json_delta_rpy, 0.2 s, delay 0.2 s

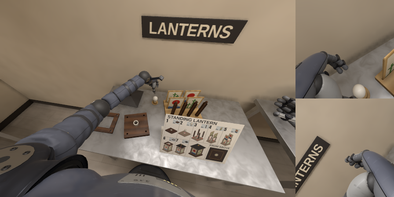R 410 -392 487, 66 75 -2, 75 -66 -8, 96, tips 15 -12 123, 21 106 124, 4 106 125, -13 107 122, -28 104 102. L 698 74 193, -3 -24 -97, -100 5 1, 59, tips 15 -10 124, 24 -84 125, 6 -84 125, -10 -40 66, -21 -39 60. Base. Head 12 50. Camera 125 16 764, 62 13 -77, 21 -98 0

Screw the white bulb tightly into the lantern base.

{"left": {"position": {"x": 1.6, "y": -0.3, "z": -23.5}, "rotation": {"roll": 4.4, "pitch": -0.3, "yaw": -2.2}}}
